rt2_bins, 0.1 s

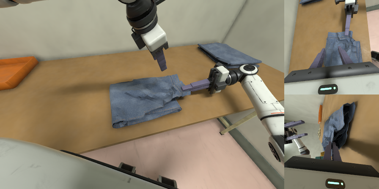R 517 -94 857, -31 90 -31, 10 -29 -95, 5. L 510 44 986, 48 -26 -84, -76 -59 -25, 56. Base. Head 15 48. Camera 146 20 1184, 65 17 -74, 26 -97 0

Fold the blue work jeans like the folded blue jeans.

0 128 128 128 128 128 128 255 140 122 122 123 138 122 136 128 128 128 128 128
